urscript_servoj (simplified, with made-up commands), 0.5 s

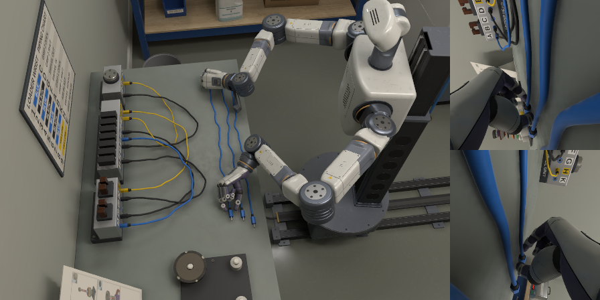R joints 78 23 -88 95 12 -105 34, 644 -171 9, 22 -81 -54, 98 20 9, 9, tips 12 30 123, 16 65 125, 6 44 74, -10 40 66, -22 39 59. L joints 97 56 -114 116 26 -107 54, 525 417 9, -11 83 -54, -98 -19 -9, 9, tips 11 -30 124, 15 -64 125, 6 -43 74, -10 -40 66, -21 -39 59. Torso joints 521. Base. Camera 481 1088 1322, 5 -57 -82, -100 -6 -2
right: servoj([1.3527, 0.4012, -1.5389, 1.6552, 0.2067, -1.8250, 0.5917])
right: rq_move(231)
right: set_thumb([0.012, 0.030, 0.123])
right: set_index([0.016, 0.065, 0.125])
right: set_middle([0.006, 0.044, 0.074])
right: set_ring([-0.010, 0.040, 0.066])
right: set_little([-0.022, 0.039, 0.059])
left: servoj([1.6932, 0.9765, -1.9936, 2.0283, 0.4603, -1.8664, 0.9457])
left: rq_move(232)
left: set_thumb([0.011, -0.030, 0.124])
left: set_index([0.015, -0.064, 0.125])
left: set_middle([0.006, -0.043, 0.074])
left: set_ring([-0.010, -0.040, 0.066])
left: set_little([-0.021, -0.039, 0.059])
set_torso([0.521])
set_base([0.000, 0.000, 0.0000])

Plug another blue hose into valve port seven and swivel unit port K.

right: servoj([1.3500, 0.4001, -1.5401, 1.6501, 0.2073, -1.8204, 0.5932])
right: rq_move(255)
right: set_thumb([0.015, 0.037, 0.124])
right: set_index([0.016, 0.058, 0.125])
right: set_middle([0.006, 0.044, 0.073])
left: servoj([1.6910, 0.9775, -1.9955, 2.0243, 0.4598, -1.8594, 0.9464])
left: rq_move(255)
left: set_thumb([0.015, -0.039, 0.125])
left: set_index([0.016, -0.055, 0.126])
